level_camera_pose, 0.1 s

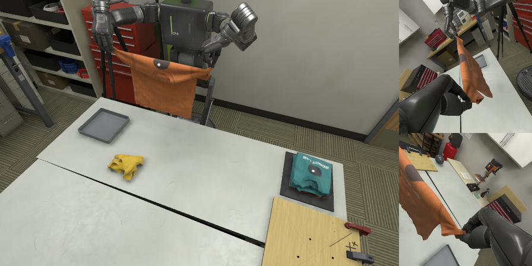R -376 493 961, 0 100 0, 9 0 -100, 0, tips 14 41 125, 19 54 126, 5 48 126, -13 47 122, -27 49 110. L 58 494 846, 1 100 1, 100 0 -8, 0, tips 15 -39 126, 17 -52 126, 6 -45 63, -10 -43 56, -22 -41 51. Base. Camera 1026, 2 73 68, 100 -2 0
R406623490500600500509500400000t500500500i500500500m500500500r500500500l500500500 L514623461501600501600500492000t500500500i500500500m500500500r500500500l500500500 B500500500

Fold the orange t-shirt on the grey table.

R405623491500600500509500400000t505534483i501480491m501490494r500501500 L514623462501600501600499492000t504465483i507532483l501500500 B502510500
